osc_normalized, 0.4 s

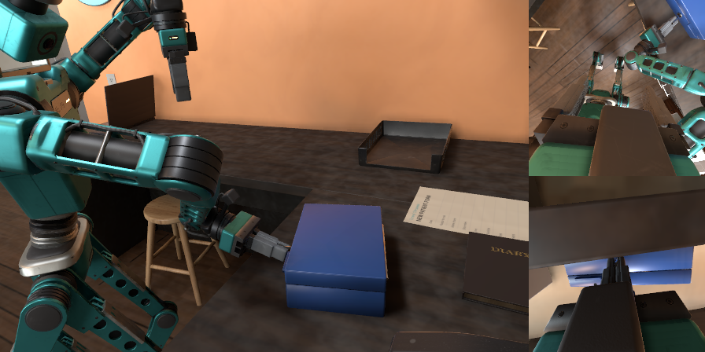R 483 -241 32, 75 -59 -31, 60 80 -5, 5. L 344 -52 355, 0 0 -100, 0 -100 0, 94. Camera 303 -873 484, 22 89 -39, 96 -27 -8

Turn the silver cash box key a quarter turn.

[0.001, 0.003, -0.001, 0.070, -0.055, -0.036, 1.00, 0.000, 0.000, 0.000, 0.000, 0.000, 0.000, -1.00]
